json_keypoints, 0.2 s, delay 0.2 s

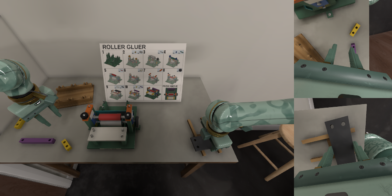R 365 -258 40, 4 -20 -98, -99 -16 0, 55. L 418 361 131, 0 0 -100, -89 45 0, 35. Base. Head 0 49. Camera 167 0 535, 66 0 -75, 0 -100 0
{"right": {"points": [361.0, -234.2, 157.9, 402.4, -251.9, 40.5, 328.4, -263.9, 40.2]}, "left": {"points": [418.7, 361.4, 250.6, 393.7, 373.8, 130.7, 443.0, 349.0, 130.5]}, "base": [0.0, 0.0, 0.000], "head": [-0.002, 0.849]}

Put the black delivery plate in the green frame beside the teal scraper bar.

{"right": {"points": [404.3, -174.2, 215.6, 437.6, -197.2, 98.0, 372.6, -197.5, 97.7]}, "left": {"points": [418.7, 361.6, 250.5, 393.7, 374.0, 130.5, 443.0, 349.2, 130.4]}}
